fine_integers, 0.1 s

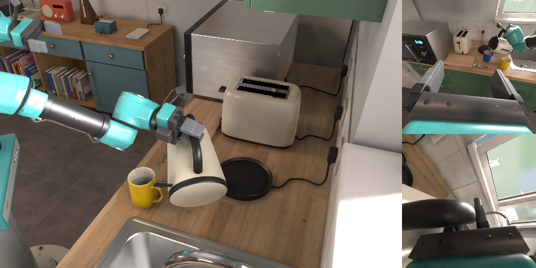R 753 -482 266, 75 -64 -17, -3 -29 96, 23. L 416 45 370, 88 -44 -16, -46 -86 -20, 94. Camera 552 -1151 787, 24 77 -60, 95 -31 -1
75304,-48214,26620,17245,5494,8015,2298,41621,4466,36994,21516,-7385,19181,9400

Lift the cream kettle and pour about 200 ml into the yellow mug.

75351,-47993,27109,17091,5582,7905,2,41603,4473,37001,21513,-7386,19183,9400
